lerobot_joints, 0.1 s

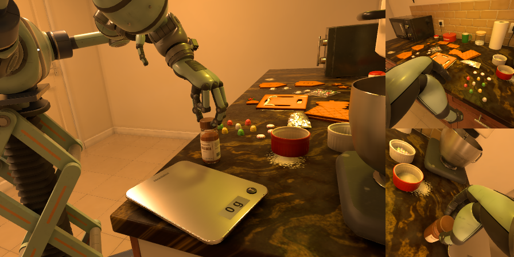R joints -35 130 20 118 75 -75 124, 488 -424 107, 0 0 -100, 37 -93 0, 36, tips 15 19 125, 24 70 126, 6 70 126, -10 40 66. L joints 94 17 -78 122 51 -88 117, 463 -107 228, 11 -50 -86, -99 -8 -7, 70, tips 15 -6 125, 21 -91 126, 4 -92 125, -12 -93 122. Torso joints 416. Camera 269 -941 281, 31 89 -33, 93 -36 -9
{"right_j1.pos": -34.8, "right_j2.pos": 129.6, "right_j3.pos": 19.6, "right_j4.pos": 117.8, "right_j5.pos": 75.0, "right_j6.pos": -74.6, "right_j7.pos": 124.3, "right_grip.pos": 37, "right_thumb_x.pos": 15.4, "right_thumb_y.pos": 19.2, "right_thumb_z.pos": 124.6, "right_index_x.pos": 23.9, "right_index_y.pos": 69.6, "right_index_z.pos": 125.7, "right_middle_x.pos": 5.9, "right_middle_y.pos": 70.1, "right_middle_z.pos": 125.5, "right_ring_x.pos": -10.0, "right_ring_y.pos": 40.2, "right_ring_z.pos": 66.2, "left_j1.pos": 94.5, "left_j2.pos": 17.0, "left_j3.pos": -77.7, "left_j4.pos": 121.5, "left_j5.pos": 51.3, "left_j6.pos": -87.8, "left_j7.pos": 116.7, "left_grip.pos": 73, "left_thumb_x.pos": 15.2, "left_thumb_y.pos": -6.2, "left_thumb_z.pos": 124.9, "left_index_x.pos": 21.0, "left_index_y.pos": -90.8, "left_index_z.pos": 125.9, "left_middle_x.pos": 4.1, "left_middle_y.pos": -91.7, "left_middle_z.pos": 125.3, "left_ring_x.pos": -12.4, "left_ring_y.pos": -93.4, "left_ring_z.pos": 121.5, "t1.pos": 415.9}

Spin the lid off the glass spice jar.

{"right_j1.pos": -34.8, "right_j2.pos": 129.6, "right_j3.pos": 19.6, "right_j4.pos": 117.8, "right_j5.pos": 74.9, "right_j6.pos": -74.5, "right_j7.pos": 124.3, "right_grip.pos": 20, "right_thumb_x.pos": 15.4, "right_thumb_y.pos": 25.2, "right_thumb_z.pos": 124.2, "right_index_x.pos": 23.8, "right_index_y.pos": 65.3, "right_index_z.pos": 125.6, "right_middle_x.pos": 5.9, "right_middle_y.pos": 66.3, "right_middle_z.pos": 125.5, "right_ring_x.pos": -10.1, "right_ring_y.pos": 40.2, "right_ring_z.pos": 66.3, "left_j1.pos": 90.9, "left_j2.pos": 16.9, "left_j3.pos": -79.3, "left_j4.pos": 122.9, "left_j5.pos": 43.2, "left_j6.pos": -83.9, "left_j7.pos": 123.2, "left_grip.pos": 80, "left_thumb_x.pos": 15.2, "left_thumb_y.pos": -0.9, "left_thumb_z.pos": 124.7, "left_index_x.pos": 21.0, "left_index_y.pos": -92.6, "left_index_z.pos": 125.8, "left_middle_x.pos": 4.1, "left_middle_y.pos": -93.6, "left_middle_z.pos": 125.3, "left_ring_x.pos": -12.5, "left_ring_y.pos": -93.0, "left_ring_z.pos": 121.6, "t1.pos": 416.3}
